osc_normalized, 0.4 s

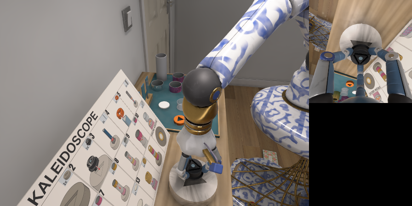R 277 502 903, 0 0 -100, 93 37 0, 43, tips 0 -29 146, 25 15 146, -26 14 146. Base. Camera 158 806 1364, 49 -63 -61, -81 -58 -5

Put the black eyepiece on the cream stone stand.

[-0.025, 0.019, -0.105, 0.001, 0.001, 0.007, 0.61, 0.000, 0.000, 0.000, 0.000, 0.000, 0.000, 0.000, 0.000, 0.000, 0.000, 0.000, 0.000]
